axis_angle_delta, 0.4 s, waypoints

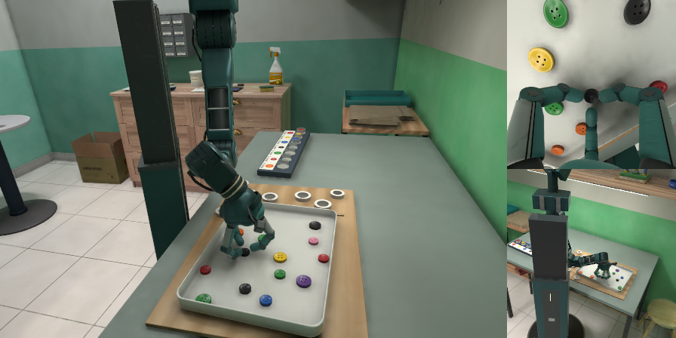R 69 -358 23, 0 0 -100, -96 28 0, 27, tips 0 -22 136, 19 11 136, -19 11 136. Base. Camera -19 -975 509, 17 90 -41, 98 -21 -4

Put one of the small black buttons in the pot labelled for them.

position: 0.0 0.0 -0.6; rotation: 0.01 0.00 1.00 0.5; gripper: 2.6; thumb: 0.0 0.1 0.0; index: -0.1 -0.1 0.0; middle: 0.1 0.0 0.0
base: 0.0 0.0 0.0
